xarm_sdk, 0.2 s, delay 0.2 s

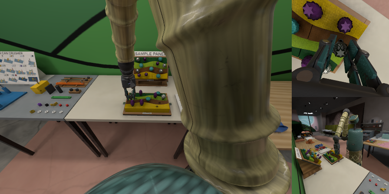R 620 -186 106, -1 -1 -100, 30 95 -1, 29. Base. Head -28 41. Camera 125 -40 535, 67 -35 -66, -47 -88 0
arm.set_servo_cartesian([619.8, -185.9, 106.4, -179.6, -0.2, 162.6])
arm.set_gripper_position(219)
base.move(0.0, 0.0, 0.0)
head.move(-27.9, 40.9)

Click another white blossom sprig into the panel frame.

arm.set_servo_cartesian([619.8, -184.6, 102.2, -179.9, 0.0, 162.6])
arm.set_gripper_position(136)
base.move(0.0, 0.1, 0.0)
